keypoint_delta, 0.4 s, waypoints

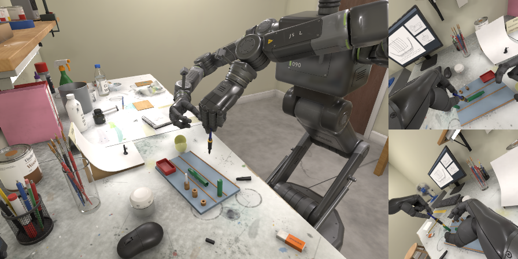R -18 351 701, 62 19 -76, -77 0 -64, 35, tips 15 20 124, 24 69 125, 6 72 126, -10 40 66, -21 39 59. L 33 316 577, -8 99 9, 81 2 59, 0, tips 15 -36 125, 16 -54 126, 7 -44 67, -10 -42 60, -21 -40 54. Base. Camera 511, -2 48 88, 100 4 0

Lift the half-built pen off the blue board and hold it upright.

R535512454494496493508496505t500506500i500497500m500495500r500500500l501500500 L528493525494498514486498508t500494499i501506499m500500500r500500500l500500500 B500500500
